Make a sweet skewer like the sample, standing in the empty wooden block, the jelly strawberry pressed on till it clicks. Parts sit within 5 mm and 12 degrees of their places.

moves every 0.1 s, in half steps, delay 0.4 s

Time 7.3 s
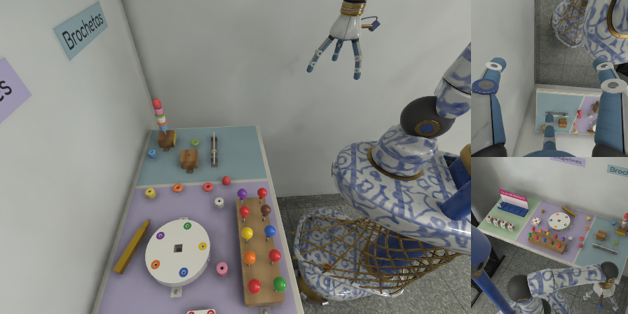C545 R583576430500600500465500406142t500418647i571541647m429541647e638501371

hold
B502500503
B509501511
B518503521
B527504532
B534506541
B539507548
B543508553
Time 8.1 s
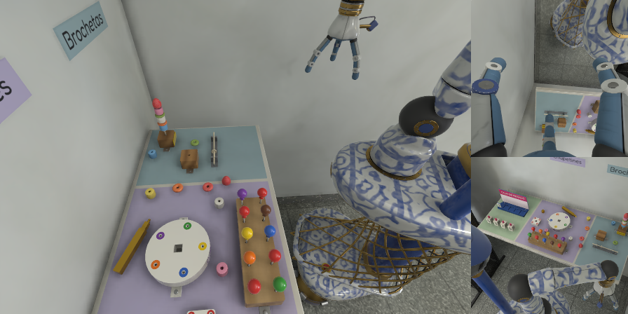C545 R580576429500600500467500405142t500418647i571541647m429541647e637501371

B546508556
B547508557
B546508556
B542507551
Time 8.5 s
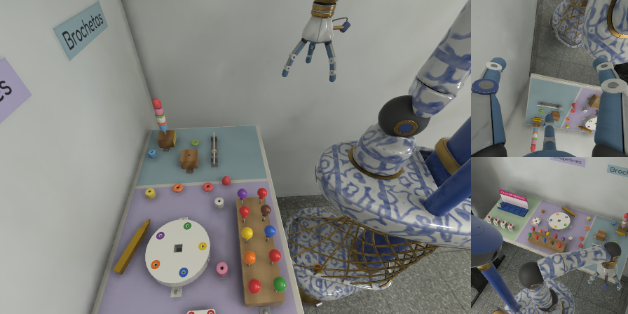C545 R557576423500600500479500402142t500418647i571541647m429541647e623501373

B537506545
B531505538
B523504528
B514502517
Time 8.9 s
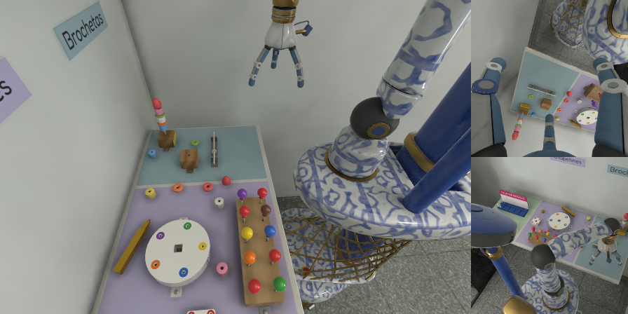C545 R530576411501600500496500400142t500418647i571541647m429541647e603501372

hold
hold
hold
hold
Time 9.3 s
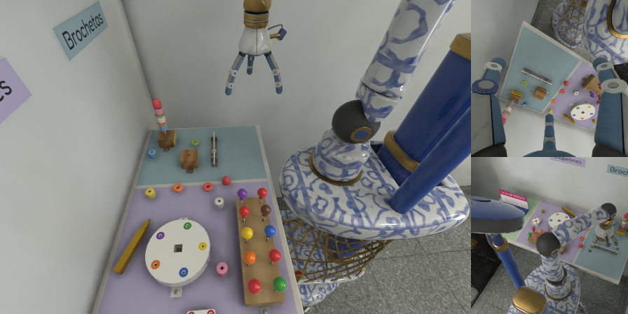C545 R514576401501600500506500400142t500418647i571541647m429541647e589501370

hold
hold
hold
hold
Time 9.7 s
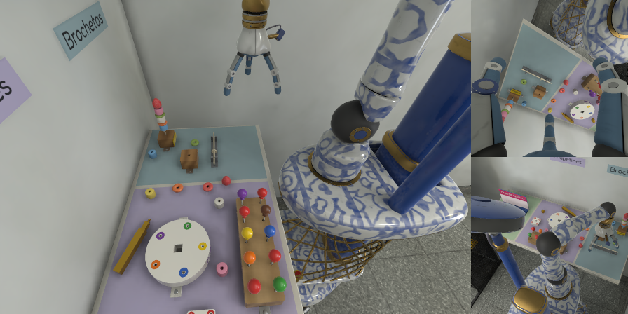C545 R513576401500600500506500400142t500418647i571541647m429541647e588501370

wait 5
R498500500
R489502502500498500500t500506500i495497500m505497500
R475506504500494500500t500512500i490494500m510494500
R452512506500490500500t500511500i490494500m510494500
R432516509500486500500t500509499i491495499m509495499
R413520512500482502500t500506500i491495500m509495500
R402524514500480502500t500505500i490495500m510495500
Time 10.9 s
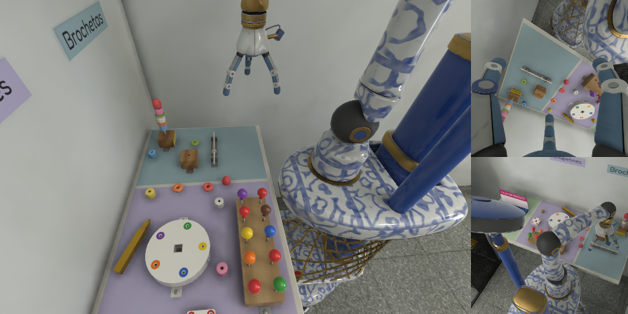C545 R513576401500600500507500400142t500420647i569540647m431540647e587501370

R407532513500480502500t500506500i490494500m510494500
R417540513502480502500t500507500i490494500m510494500
R444560509502480502500t500508500i490494500m510494500
R469582505500480502500t500508500i490494499m510494499
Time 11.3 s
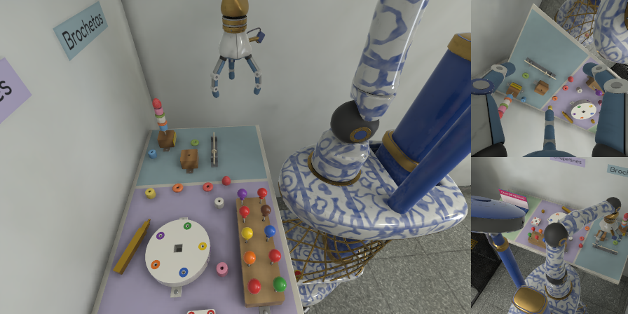C545 R499580403501600500516500401115t500433647i556533647m444533647e572501371

R488598502500478502500t500508500i490494495m510494495
R496602501502480502500t500508500i490494490m510494490
R500602500502480502500t500508500i489494487m511494487
R502602500500480502500t500511496i490494491m510494491
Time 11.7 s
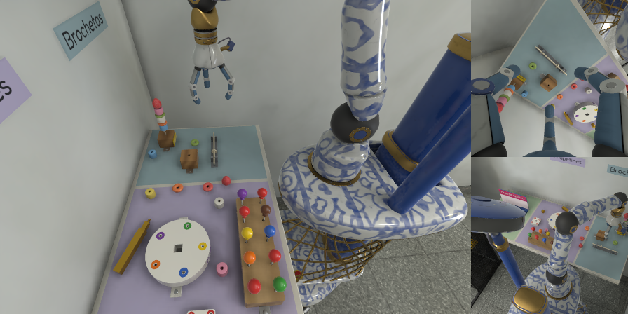C545 R482589406501600500531500405092t500441647i544526647m456526647e554505373

R502594500500482500500t500512491i496498495m504498495
R500582500502484500500t500512489i497498499m503498499
R500558500502488502500t500512490i498499500m502499500
R500536498500492502500t500509496i498499499m502499499
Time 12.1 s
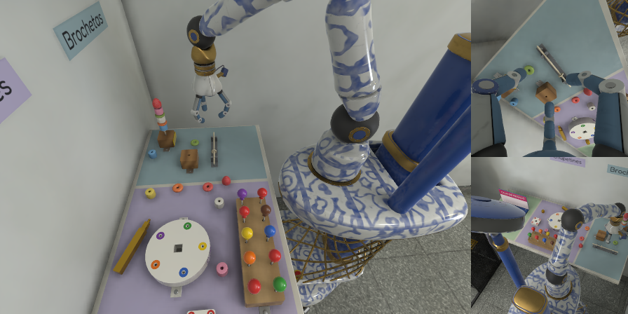C545 R481610406501600500545500411063t500452647i530518637m469518637e545508374

R500516500t500504501i490494495m510494495
R500504500t500496502i499499500m501499500
Rt500499498
Rt500501497
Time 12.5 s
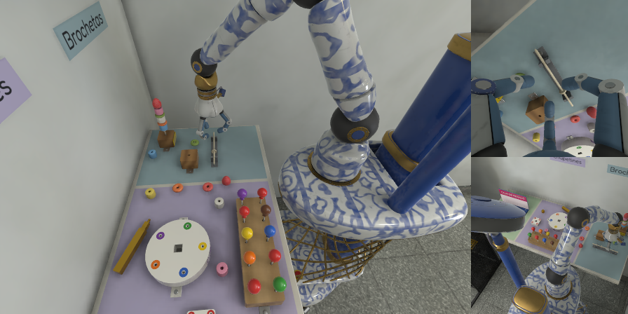C545 R481627406501600500555500417044t500467635i525514633m475514633e537513377

R500500500t500503498i500500501m501500501
R502508500t500506499i496498500m504498500
R502518498t500507499
R502532498i495498500m504497500
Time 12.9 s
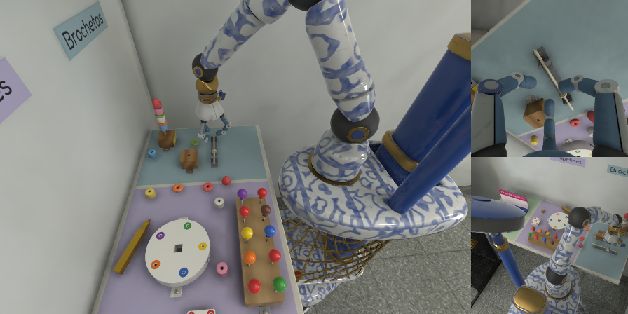C545 R481629406500600500556500417038t500469635i521512632m479512632e536513378

R502542498t500504500i496498500m504498500
R502536498t500503500i496498500m504498500
R500526498t500503500i496497500m504498500
R500512500t500504500i496497500m504497500
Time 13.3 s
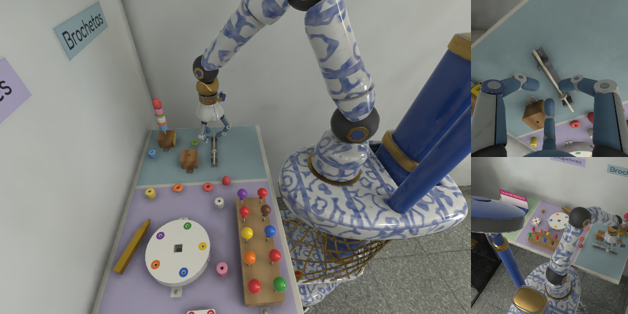C545 R481631406500600500556500417031t500475633i520511633m480511633e536514378

Rt500504500i496497500m504497500
Rt500504500i495498500m504497500
Rt500504500i495498500m505498500
Rt500504500i495498500m505498500
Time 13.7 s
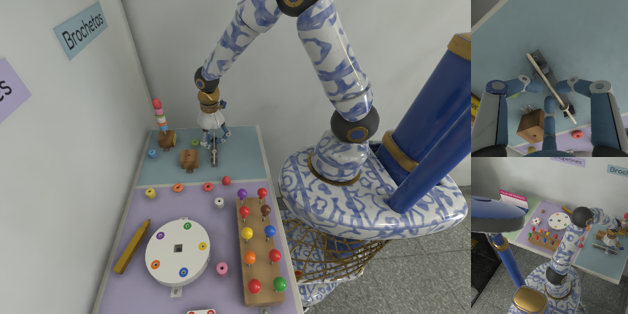C545 R482639405500600500556500417021t500480633i515509633m485509633e532517379

Rt500505500i498498500m505498500
Rt500505500i500500499m505497499
Rt500505500m506497499
Rt500505500
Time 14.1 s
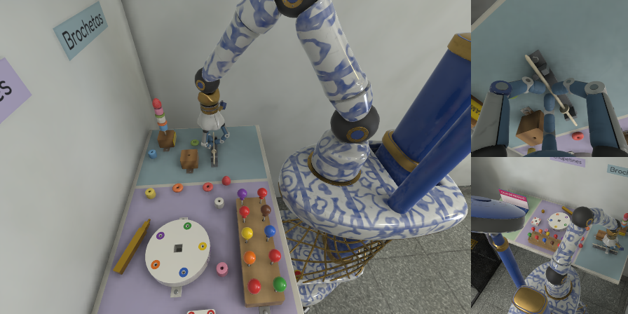C545 R482639405500600500556500417010t500485633i510506633m489506633e531517379

Rt500505499
Rt500503498i495497497m505498496
Rt500505495i491495494m508495493
Rt500506494i489494492m510494491
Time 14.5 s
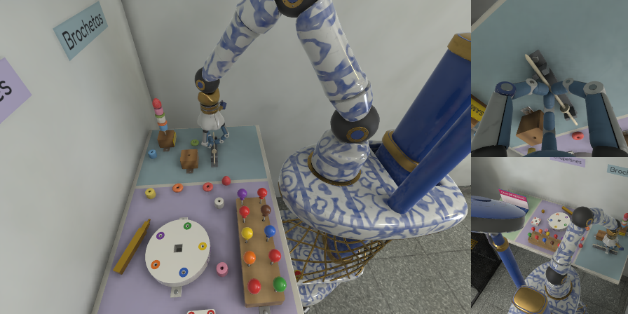C545 R482639405500600500556500417004t500490633i511506633m493503633e532517379

R500498500t500505496i491495494m509495493
R500488500t500502498i495497497m505497496
R500474500m506497496
R498452498506500501500t500503497i494497496
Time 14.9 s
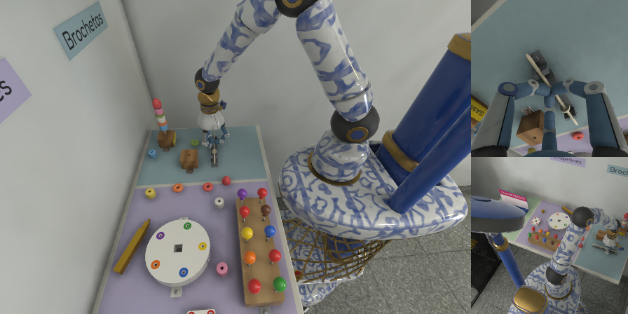C545 R482639405500600500556500417001t500492633i510506633m494503633e532517379

R495438493510500500500m507497495
R492442487518500501500t500503498i495497497m505498496
R488454486528500503500m506498496e521484447
R485464481534500502500t500504498i494497496m506497495
